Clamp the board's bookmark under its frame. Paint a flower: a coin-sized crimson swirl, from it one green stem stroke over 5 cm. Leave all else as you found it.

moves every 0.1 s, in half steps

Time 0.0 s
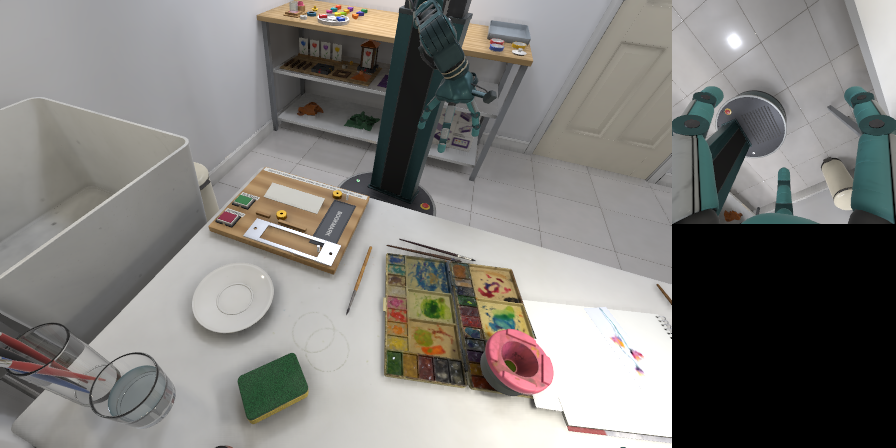C546 R580608435507599490401505486148t500416653i573542653m427542653e563541504

hold
B503500503
B511500512
B522500526
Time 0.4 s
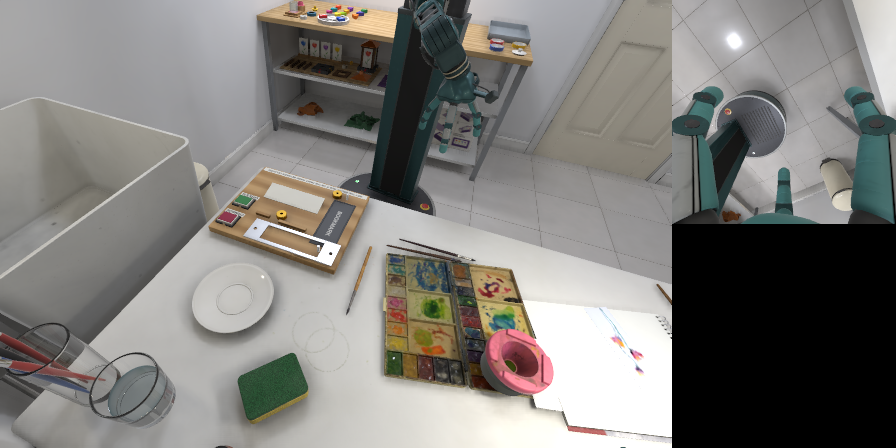C546 R581607434507599490402505484148t500416653i573542653m427542653e562541502

R500502496 B533501539
B542502551
B551503560
B558504567
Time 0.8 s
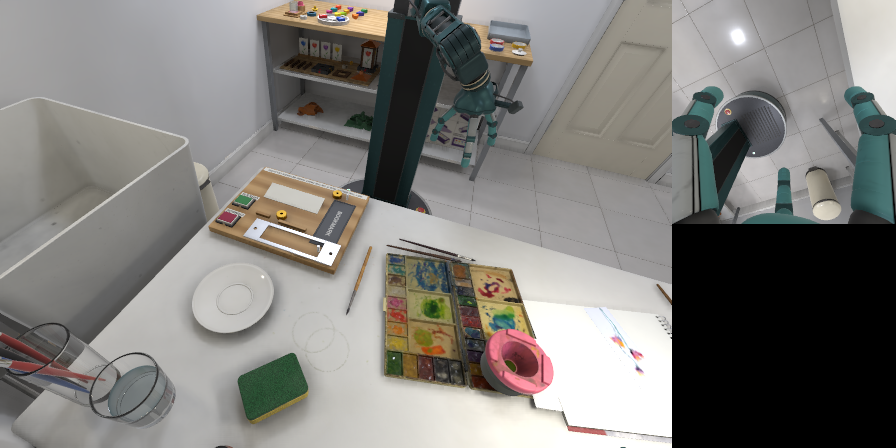C546 R589608419509599491405505469148t500416653i573542653m427542653e561541486

B564504572
B567505577
R503502499 B569505579
B568505580
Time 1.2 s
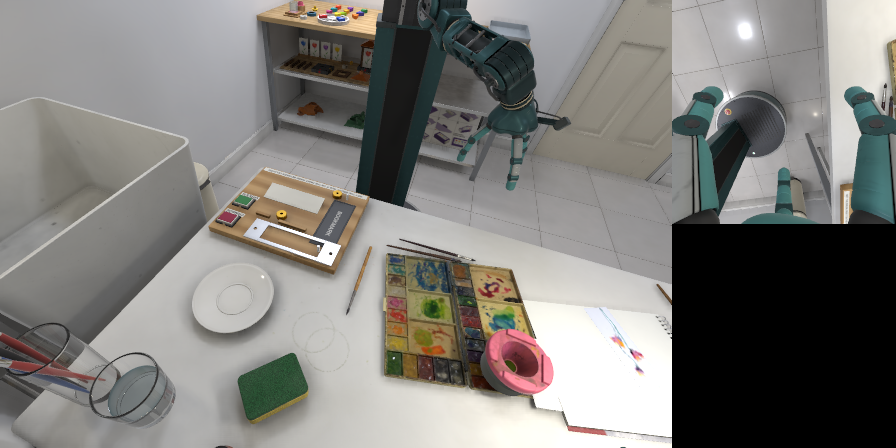C546 R603608402510599493413505450148t500416653i573542653m427542653e562541459

B566505576
B563505573
B558504565
R501498503 B550503556
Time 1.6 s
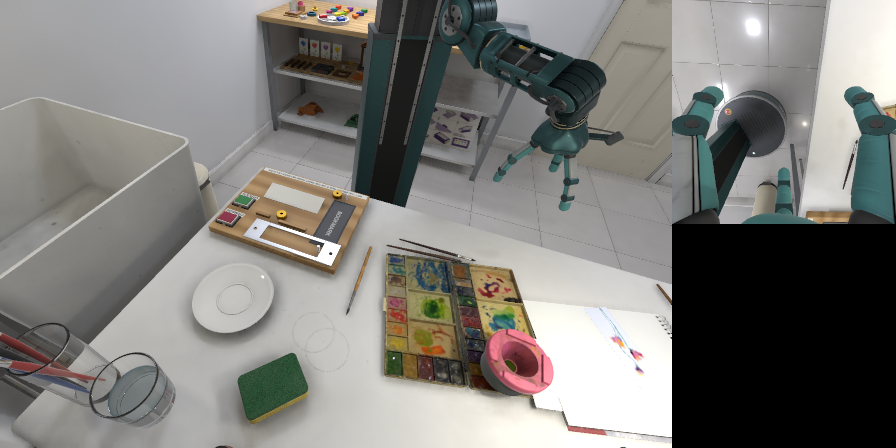C546 R624608385511599496427505432148t500416653i573542653m427542653e570541434

R499498502 B541502546
B531502536
B521501524
B510501511
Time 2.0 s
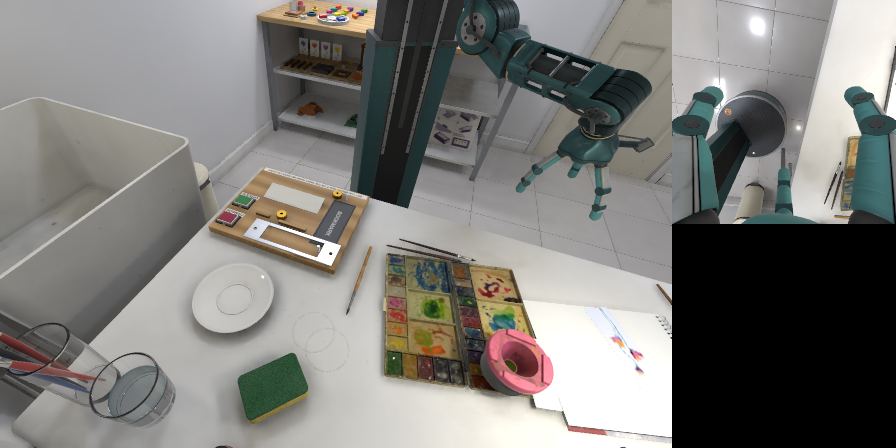C546 R633608380511599497434506425148t500416653i573542653m427542653e576541422

R497498503
R497498503
hold
hold
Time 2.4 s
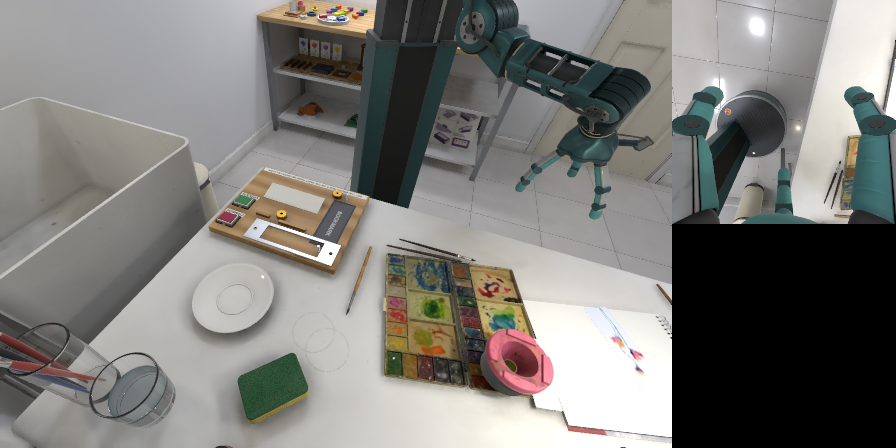C546 R632608380512599497434505425148t500416653i573542653m427542653e576541421

hold
hold
hold
hold
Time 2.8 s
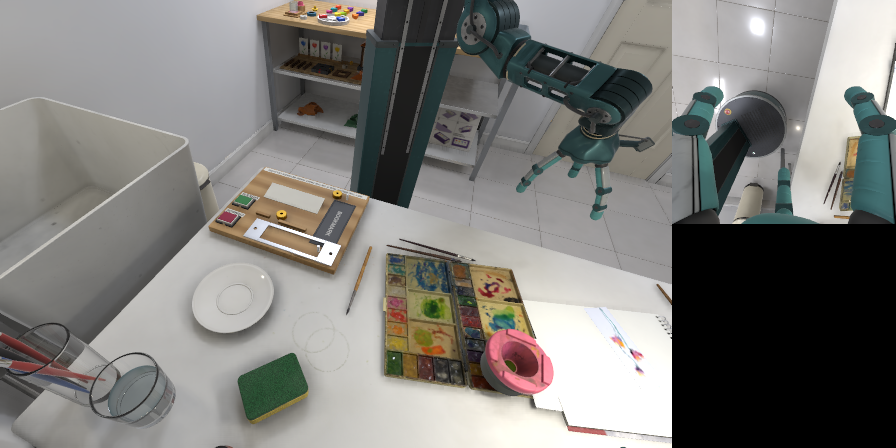C546 R633608380512599497434505425148t500416653i573542653m427542653e576541421

R455496484499524497500t500502500i499499500m501499500 B500500500
R411496464496548494500t500507500i494497500m506497500
R387498460497560492500t500512500i490494500m510494500
R387498464497560492500t500511500i490494500m510494500
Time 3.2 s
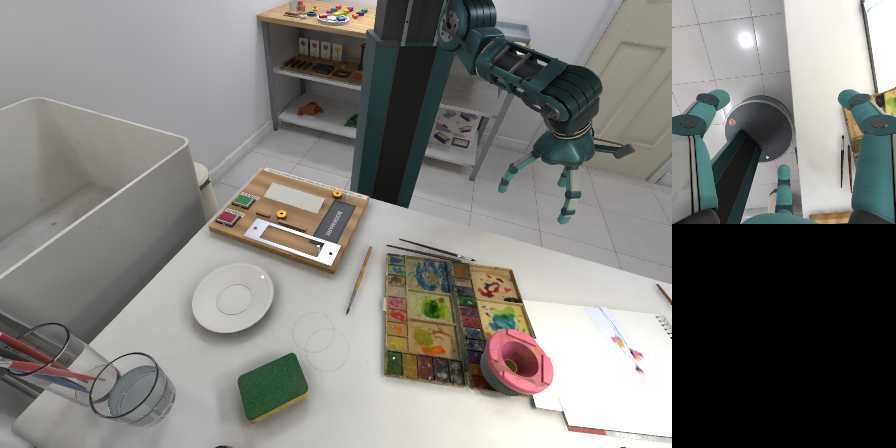C546 R615607374514599492414508450133t500425653i565537653m435537653e568543429

R386500470496560494500t500508500i491495500m509495500
R386502475495558496500t500505500i491495500m509495500
R385504483497558497500t500504500i491495500m509495500
R385506487496560498500t500506500i491495500m509495500
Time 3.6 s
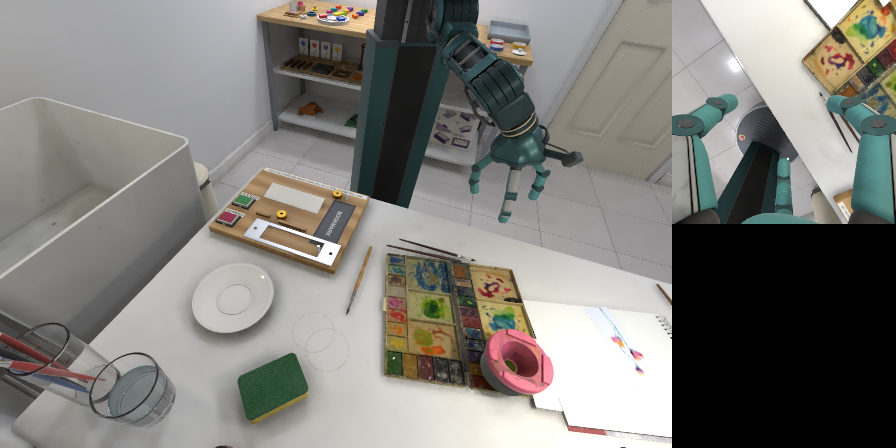C546 R592607369514598484401512489111t500433653i554531653m446531653e564544440

R382508495498560499500t500507500i491495500m509495500
R382508499500558500500t500508500i490494500m510494500
R383510506501558503500t500508500i490494500m510494500
R385512512503560503500t500508500i490494500m510494500
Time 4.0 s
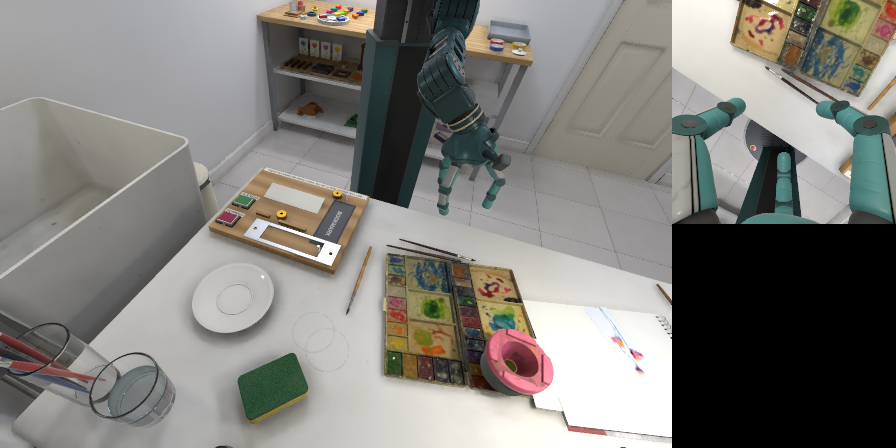C546 R567609370507598480406513530087t500443653i543525653m457525653e567543447

R386516519505562504500t500508500i490494500m510494500
R386516523505562504500t500508500i489494500m511494500
R388518530507560503500t500510500i489494500m511494500
R387520537511562500500t500512500i489494500m511494500
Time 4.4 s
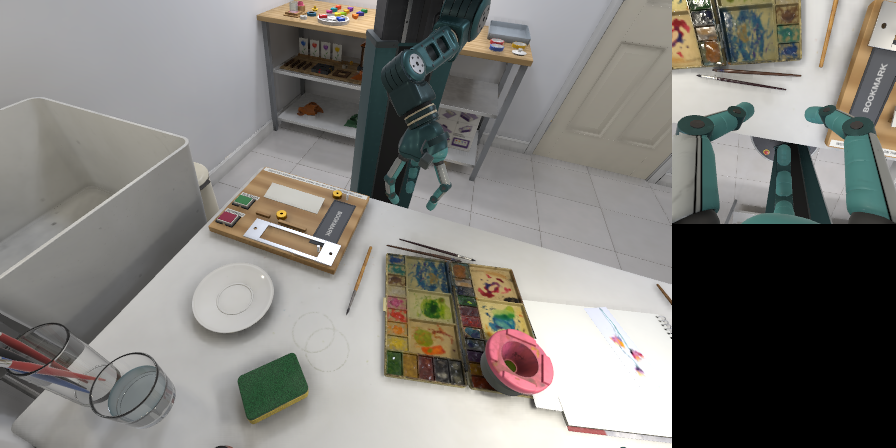C546 R544613375498599483427510568061t500454653i530518653m470518653e572543448

R390522540512564499500t500512500i495497500m505497500
R393524546512564499500t500513500i495497500m505497500
R397526552512564497500t500513500i496498500m504498500
R397528557511566494500t500505498i492495497m508495497
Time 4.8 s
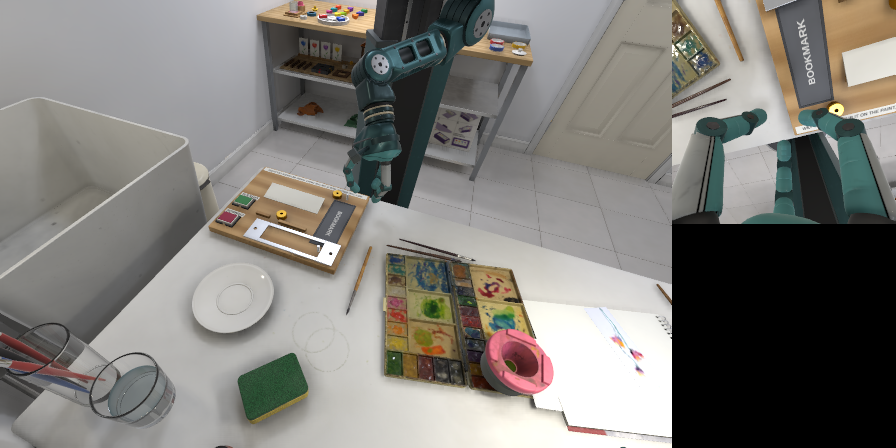C546 R522618386496600493465505594040t500470653i524514653m476514653e572543442

R402530561512568492500t500518493i475486488m525486488
R409530560512562492500t500502499i498499499m502499499
R442520540509540495500t500512496i489493494m511493494
R477508516t500495504i513507506m487507506
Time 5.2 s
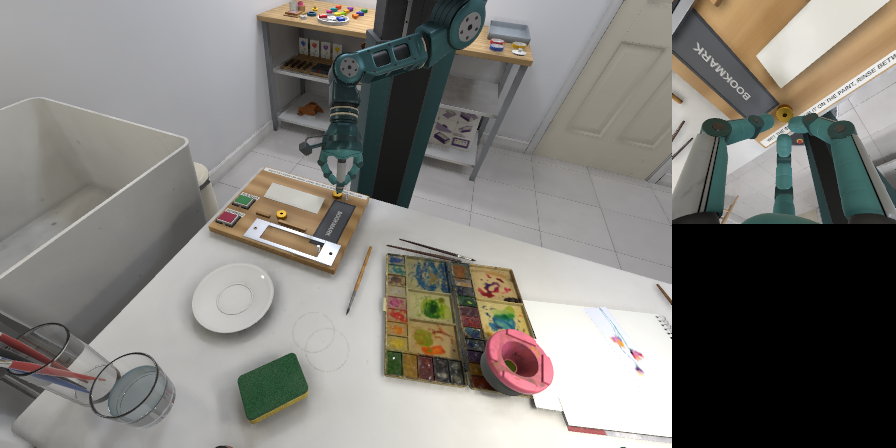C546 R508622396500600499501501600014t500480649i511507647m489507647e566544437

Rt500496503
hold
hold
Rm498501500
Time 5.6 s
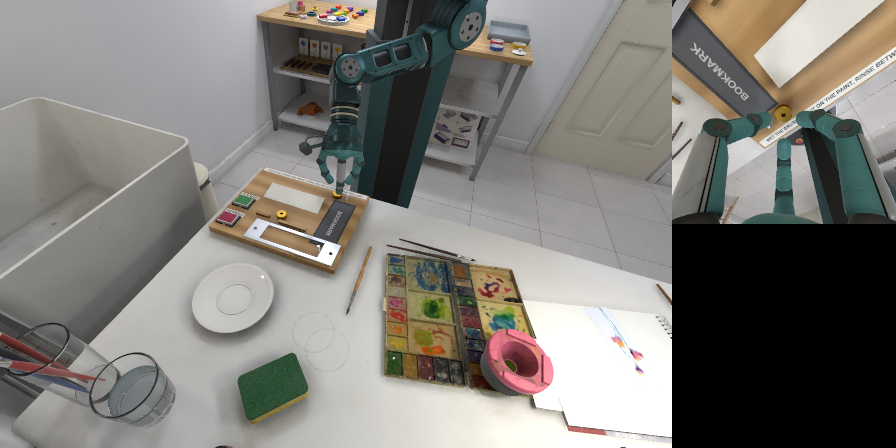C546 R508622396500600500500500600035t500474653i522513653m478513653e566544438

R496510498500502500500
R494526495
R495534496
R497530497
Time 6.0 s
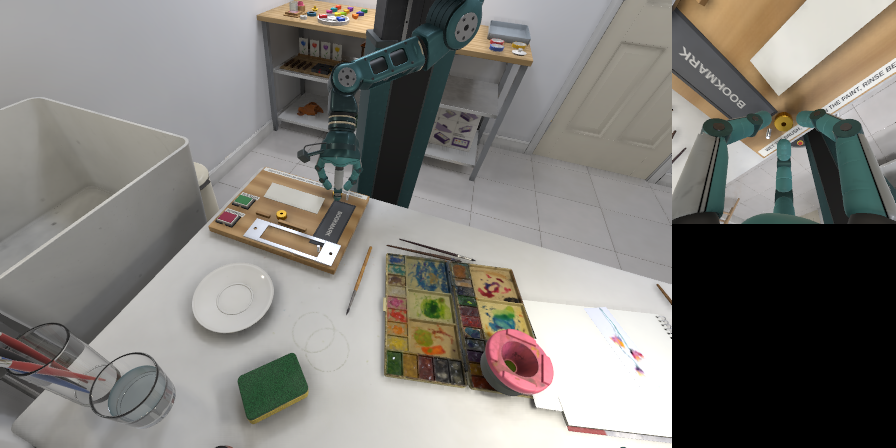C546 R507628396500600500501500600036t500474653i523513653m477513652e564544437

R500520500
R500508500
hold
hold
Rt500506500i495497500m505497500
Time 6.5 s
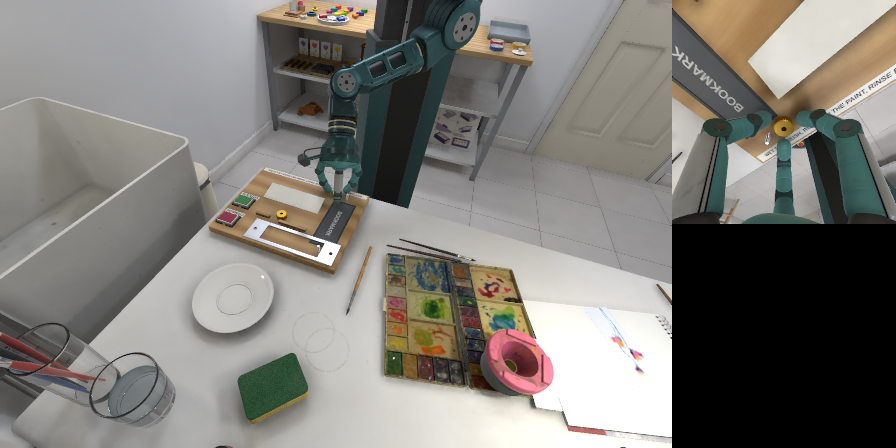C546 R507629395500600500501500600036t500474653i523513653m477513652e563544436

Rm509495500
Rt500506500i495497500m506497500
Rt500506500i495497500m505497500
Rt500503499i496498499m503498499
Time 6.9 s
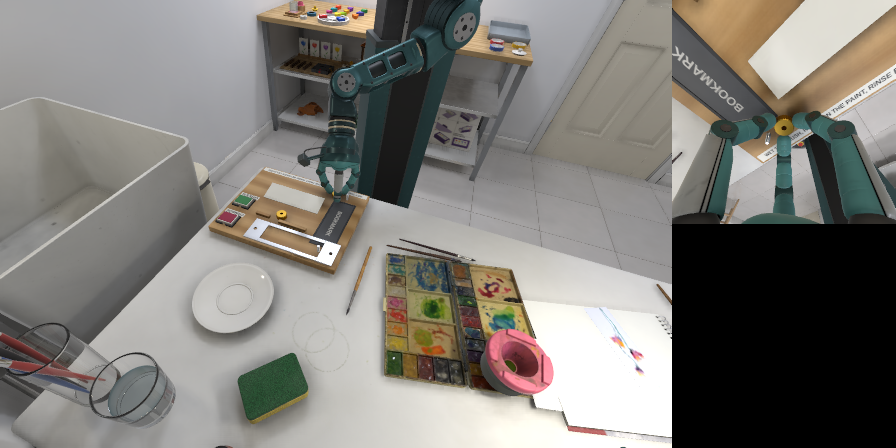C546 R507629395500600500501500600023t500480653i518510653m483510653e563544436

Rt500506496i491495495m509495495
Rt500510494i486492492m514492492
Rt500511494i486492491m515491491
R500496500t500511495i486492492m514492492
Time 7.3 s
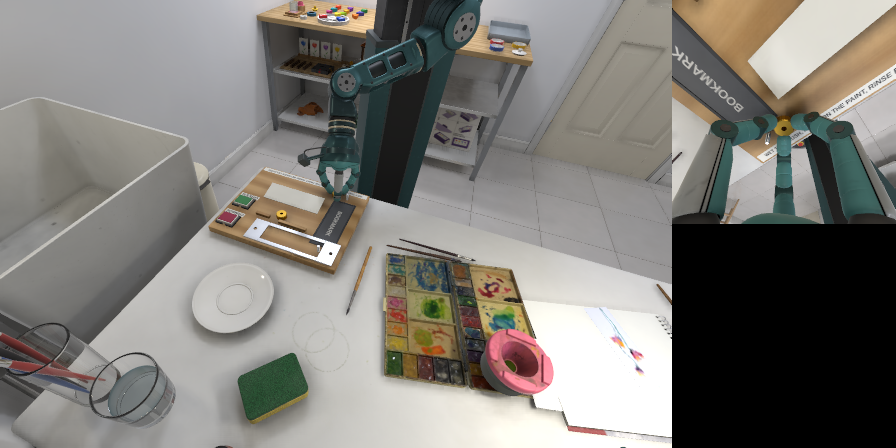C546 R507629395500600500501500600019t500482651i516509652m485509652e563544436

R500486500
R494476504500496500500t500511495m515491492
R483470508500488500500t500512495i485492492
R471476511500482500500m515491491
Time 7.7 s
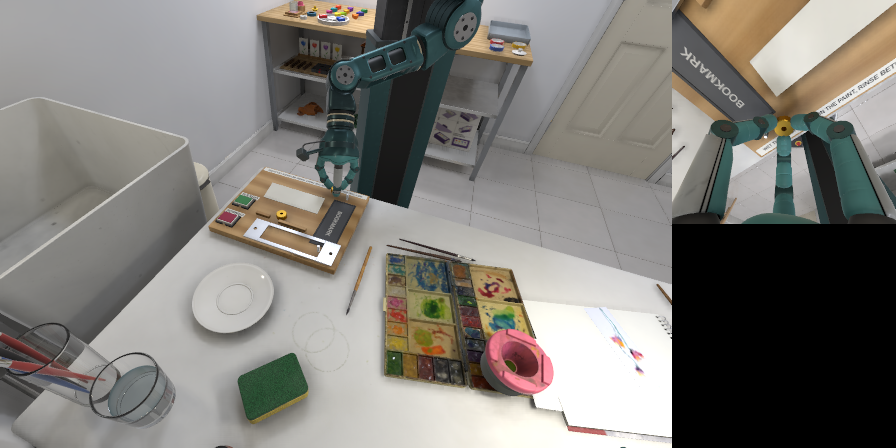C546 R506626396500600500499500600019t500482651i516509652m485509652e563544436

R466490513500480500500i485491492m516491491
R470506513501482498500i484491491
R478520510501486498500t500513494
R489526506m517490490
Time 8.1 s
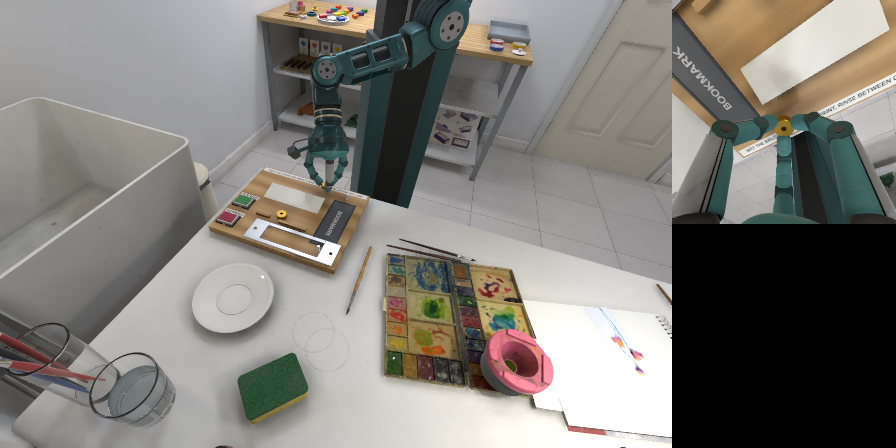C546 R500626399500600500485500599019t500482652i516509652m485509652e555543434

R495524502500498500500i483491491
R500516500t500514493i483490490
Rm518489489
R502502501i482490490
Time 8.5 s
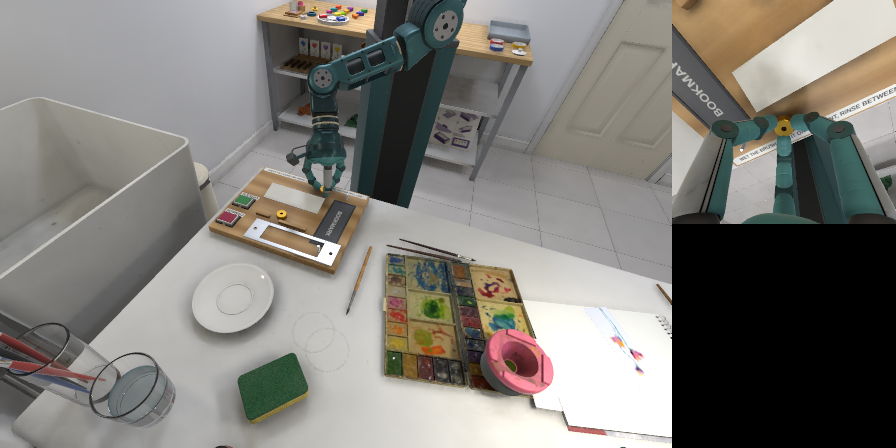C546 R499629399500600500484500599019t500482652i516509652m485509652e553543433

hold
hold
R500500500t500507497i490495495m510494495
Rt500501500i499500500m501500500
Rt500499500i501500500m499500500
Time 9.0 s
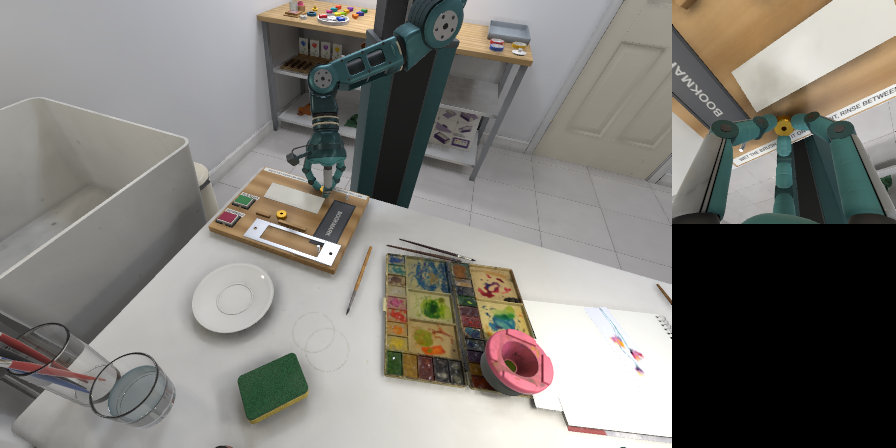C546 R499630399500600500484500599020t500481652i516509652m484509652e553543433

Rt500499500i501501500m499501500
Rt500498499i501501499m499501499
Ri501501499m498501499
Rt500498500
Rt500499500i501501500m498501500
R500494500t500499501i502501501m498501501
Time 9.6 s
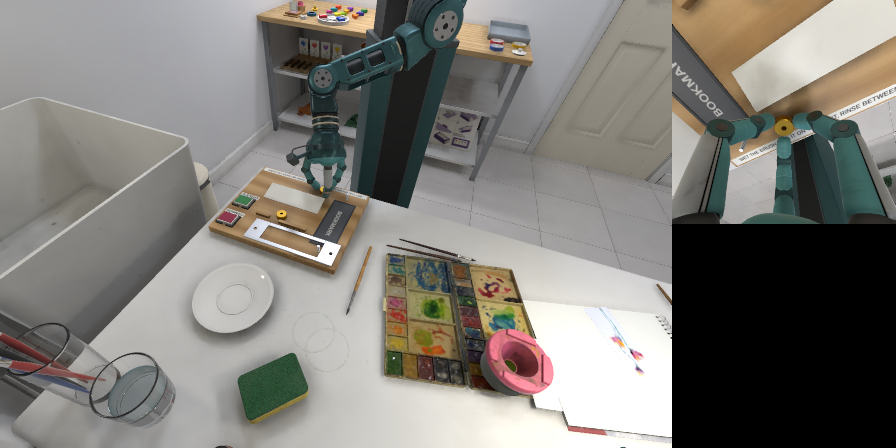C546 R499629399500600500484500599026t500478652i518511651m482511651e553543433

R500482500t500499501
R502480501t500499501
Rt500499500
hold
